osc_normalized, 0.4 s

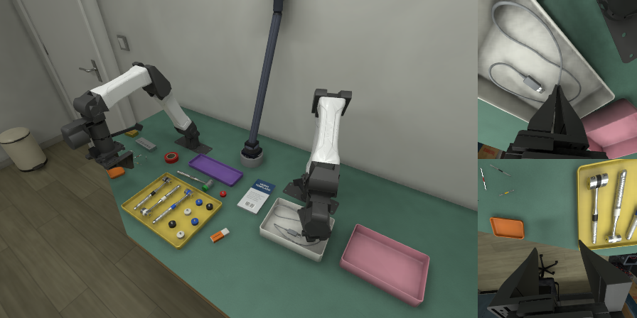R 398 -298 127, 2 -1 -100, -6 100 -1, 75. L 209 348 30, -1 3 -100, -63 78 3, 4. Camera 728 481 713, -62 -47 -63, -58 81 -3

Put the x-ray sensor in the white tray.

[0.000, 0.000, 0.000, 0.000, 0.000, 0.000, -1.00, 0.023, 0.007, -0.076, -0.004, 0.009, -0.045, 1.00]
